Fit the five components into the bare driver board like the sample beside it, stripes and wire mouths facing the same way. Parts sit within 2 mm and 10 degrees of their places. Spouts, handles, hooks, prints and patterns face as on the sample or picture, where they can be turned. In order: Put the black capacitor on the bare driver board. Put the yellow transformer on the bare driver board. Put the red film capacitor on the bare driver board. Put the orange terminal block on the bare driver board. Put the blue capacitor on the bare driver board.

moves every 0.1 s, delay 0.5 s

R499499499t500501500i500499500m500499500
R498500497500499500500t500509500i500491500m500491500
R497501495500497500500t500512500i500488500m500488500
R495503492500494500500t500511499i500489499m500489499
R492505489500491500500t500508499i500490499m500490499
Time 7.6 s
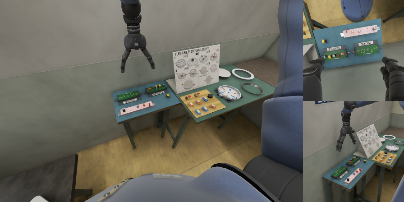C548 R480579389500600500401500486152t500408677i515590678m485590678e580469352

R490507486500489500500t500506500i500489500m500489500
R489509484500487500500t500506500i500488500m500488500
R489509483500486500500t500506500i500488500m500488500
R489509483500486500500t500507500i500488500m500488500
R489509483500486500500t500508500i500488500m500488500e492500502
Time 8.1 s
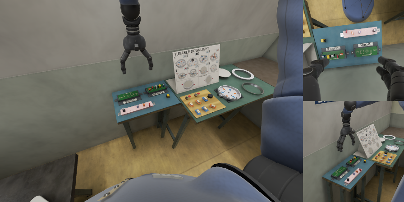C548 R479581386500600500403500478130t500423676i515575678m485575678e579469352

R489510483500486500500t500509500i500488500m500488500e491500502
R489510483500486500500t500509500i500488500m500488500e491501502
R489510483500486500500t500509500i500488500m500488500
R489510484500486500500t500510500i500488500m500488500
R489510484500487500500t500510500i500488500m500488500
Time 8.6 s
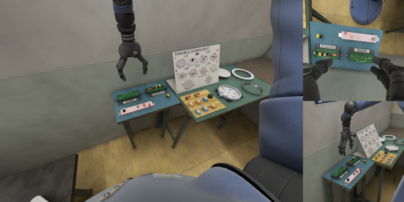C548 R473586378501600500411500454101t500433677i515556678m485556678e575470353

R490511484500487500500t500511500i500488500m500488500
R489511484500486501500t500512500i500488500m500488500
R489511484500486501500t500512500i500488500m500488500
R490511484500486500500t500512500i500495500m500495500
R490511484500486500500t500512500i500495500m500495500e487502502
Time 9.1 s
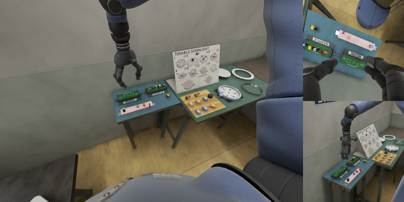C548 R468592370501600500426501433068t500448677i515538678m485538678e569470354

R489512484500486500500t500513500e487502502
R490512485500486500500t500503499i500497499m500497499e488504504
R491513485499486500500t500509497i500491498m500491498e488506505
R491513486500486500500t500503500i500498500m500498500
R491514486500486500500t500510498i500495499m500495499
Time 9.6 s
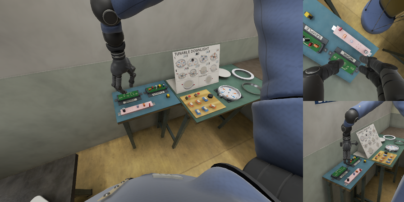C548 R462598362500600500445501416036t500466677i515525678m485525678e563471356

R491514486500487500500t500500501i500504501m500504501
R491515487500487500500t500499501
R493515489500487501500
R494515491500489501500
R496514493500492500500e491506504
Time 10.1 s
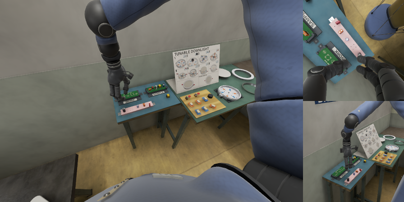C548 R458606355501600500469501405019t500477675i515519677m485519677e556473357

R496512495500494500500
R497508496
R499506498
hold
hold
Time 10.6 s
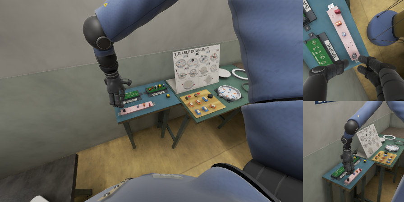C548 R455614351500600500489500401023t500476676i515522678m485522678e550476359

R499499499
hold
hold
hold
hold
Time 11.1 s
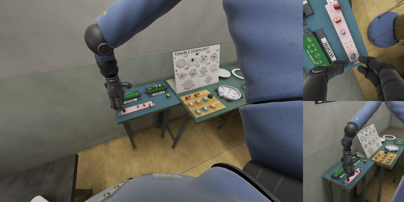C548 R454617350500600500491500400023t500476676i515522678m485522678e549478360

R499498498
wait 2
R499500499
R498505499
R498510500500499500500
R498515501
R498517501501499500500
R498518500
R499517499t500504500i500496500m500496500e494510505
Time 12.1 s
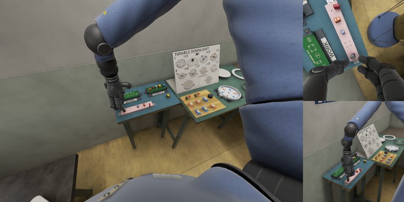C548 R454618350500600500491500400023t500476676i515522678m485522678e548478361

R500513499i500495500m500495500
R500508499t500505500i500495500m500495500
R499503499t500505500i500495500m500495500
Rt500505500i500495500m500495500
Rt500499500i500499500m500495500
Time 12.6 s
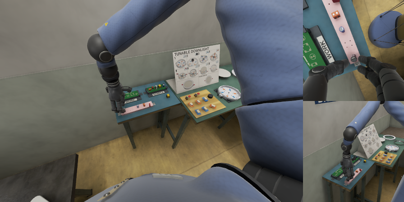C548 R453626350500600501493501400023t500476676i515522678m485522678e545484364

Ri500500499m500495500
Rt500499500m500495500
Rm500495500
Rt500502500i500498500m500499500
Rt500505498i500496499m500499498
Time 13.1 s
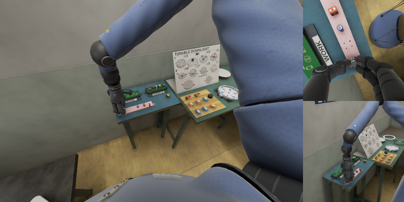C548 R454629351500600501493501400010t500483677i515517679m485514678e544485364

Rt500506498i500495499m500499499
Rt500503498i500496499
Rt500503499i500495499m500499500
hold
hold
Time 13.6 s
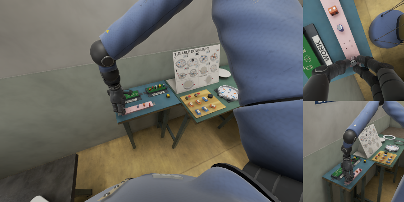C548 R454630351500600501493501400008t500482677i515517678m485509678e544485364

R499497499t500504499
R499494499i500494498m500499500
R499489499
R500486500500501500500
R500486504500507500500t500504499i500493498m500499500
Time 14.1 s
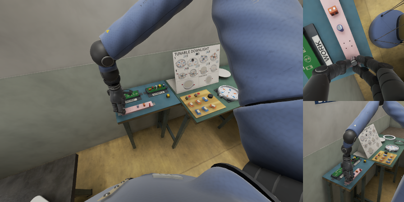C548 R454630350500600501493501400006t500483676i515516678m485507677e544485364

R501488509500514500500m500499499
R501492517500525500500t500505498e510504503
R502497523500534501500m500499499e513510506
R502499527499539501500i500492497m500499500e516515509
R502499529499541501500t500506498e517517510
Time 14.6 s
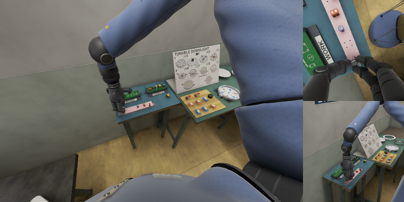C548 R454625351500600501491501400005t500483676i515516678m485507677e546483363

R502499529499541501500i500491497m500498500e515518510
R502499529500541501500e514517509
R503498529500542501500e514517508
R502498529499542501500e513517508
R502500528498541501500e512517508
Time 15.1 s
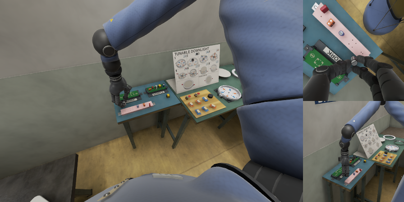C548 R455623362499600500440499420004t500484676i515516679m485505676e553487366

R502501526499538501500e510516507
R501502520499529501500e507515506
R501503513500520500500
R500502505500510500500
R499501500
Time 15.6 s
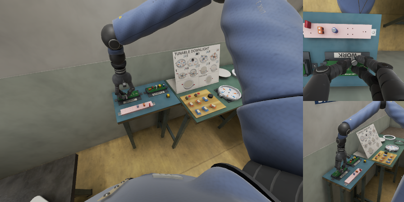C548 R457623378496600499401496483003t500484676i515516679m485503676e560496370

R499501499
hold
Ri500490496
hold
hold
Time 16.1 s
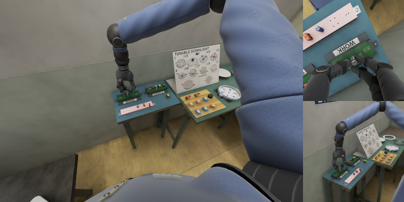C548 R457624386495600499403495523003t500484676i515516679m485503676e562500372

R500500499501498499500
R500501498501497499500
R499501498
R499502499
R499503499
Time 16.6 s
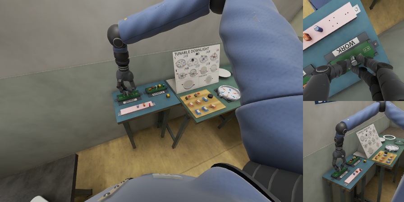C548 R457625386495600500403495522003t500484676i515516678m485503676e562501372

R499503499500499500500
R499503499500494500500
R499502499500490500500
R499501499
R499499499500497500500
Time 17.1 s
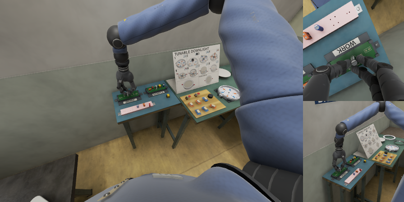C548 R458626386496600500402496520003t500484676i515516678m485503676e561501372

Rt500504499m500501500
Rt500502500i500493498m500503501
Rt500501500i500496499m500502501
Ri500499499m500499500
Rt500500499i500501500m500499500
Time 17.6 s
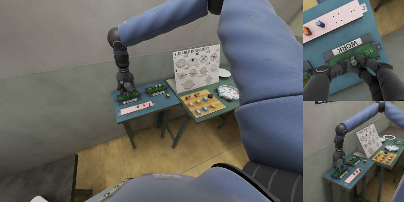C548 R457628386496600500401496510003t500484676i515516678m485503676e561501372

Rt500498499i500502499m500501499
Rt500497500i500503500m500503500
Rt500496500i500504500m500505500
Rt500494500i500506500m500515501
Rt500496500i500503500m500514501
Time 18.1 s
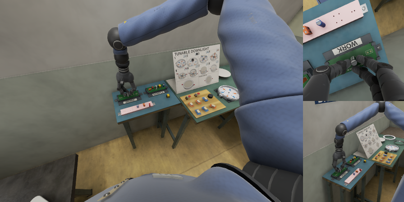C548 R457628386496600499401496509005t500483677i515517679m485505677e561501372

Rm500511501
hold
Rm500503501
R499498499
R499497499
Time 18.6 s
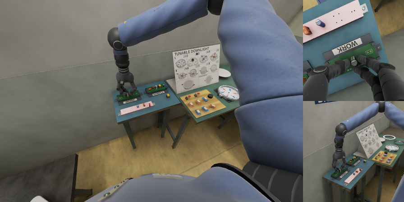C548 R457628386496600499401496510018t500477676i515522678m485514677e561501372

R499493499
R500487499
R500482499e500489495
R500480499
R507483499501496499500
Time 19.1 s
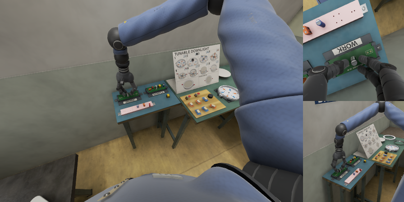C548 R457627386496600499401496510024t500476676i515523678m485522678e561501372

R517489499501490499500t500499500i500501500m500501500
R530494499501482499500
R542497499501476499500m500501500e536492493
R549498500501473499500e541490490
R551498500501472499500e542490488
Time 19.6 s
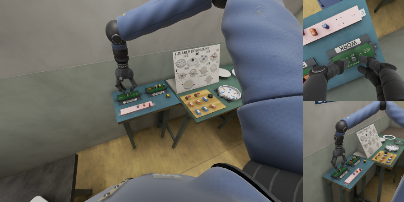C548 R459619386496600500400496507024t500476676i515523678m485522678e563495370

R551498499501471499500e542491487
R551499499500471499500e541493486
R551499500500471498500e540494485
R551499500501471498500e540495484
R551498500501471499500e541495482
